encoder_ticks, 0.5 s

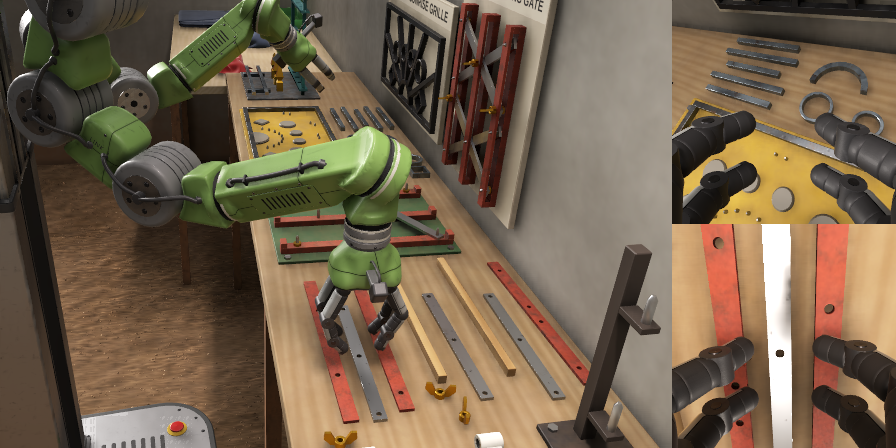R joints 35 -23 68 67 122 146 -88, 390 -411 892, 0 1 -100, -100 9 0, 36, tips 18 -26 147, 18 26 147, -18 26 147, -18 -26 147. L joints 10 -33 67 92 131 95 -121, 532 360 1041, 62 45 -64, 32 -89 -31, 36, tips 18 26 147, 18 -26 147, -18 -26 147, -18 26 146. Torso joints 729. Base. Camera 131 -1098 1447, 27 84 -46, 96 -28 5
2444,1789,2818,2806,3433,3710,1044,36,18,-26,147,18,26,147,-18,26,147,-18,-26,147,2160,1667,2808,3099,3543,3129,667,36,18,26,147,18,-26,147,-18,-26,147,-18,26,146,729,0,0,2048

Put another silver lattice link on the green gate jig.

2442,1787,2810,2815,3437,3702,1051,36,18,-26,147,18,27,147,-18,26,147,-18,-25,147,2160,1668,2808,3098,3542,3129,667,36,18,26,147,18,-26,147,-18,-26,147,-18,26,147,729,0,0,2048
